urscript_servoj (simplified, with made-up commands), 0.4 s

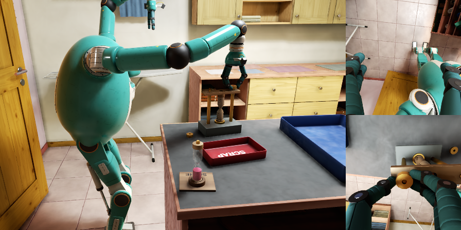R joints 92 55 -53 63 85 -108 -160, 578 -297 1071, 0 0 -100, -99 -13 0, 21, tips 0 -19 145, 12 19 147, -12 18 146. L joints 17 138 25 96 -36 107 -62, 289 331 1297, 0 0 -100, 0 -100 0, 126, tips 0 75 145, 12 -74 147, -12 -74 147. Torso joints 476. Base. Camera 127 -1403 1355, 15 93 -34, 99 -16 -1
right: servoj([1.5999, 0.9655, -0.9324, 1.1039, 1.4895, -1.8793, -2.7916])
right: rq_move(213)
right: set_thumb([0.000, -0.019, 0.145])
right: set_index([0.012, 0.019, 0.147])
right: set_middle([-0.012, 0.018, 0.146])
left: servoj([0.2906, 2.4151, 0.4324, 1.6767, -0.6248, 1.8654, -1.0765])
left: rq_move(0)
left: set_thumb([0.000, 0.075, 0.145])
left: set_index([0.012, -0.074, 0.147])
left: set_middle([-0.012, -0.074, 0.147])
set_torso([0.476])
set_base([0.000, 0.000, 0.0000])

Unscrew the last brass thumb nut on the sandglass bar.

right: servoj([1.6381, 0.9855, -1.0095, 1.1036, 1.5443, -1.8446, -2.5350])
right: rq_move(196)
right: set_thumb([0.000, -0.024, 0.145])
right: set_index([0.012, 0.022, 0.147])
right: set_middle([-0.012, 0.022, 0.146])
left: servoj([0.2964, 2.4139, 0.4329, 1.6763, -0.6249, 1.8688, -1.0745])
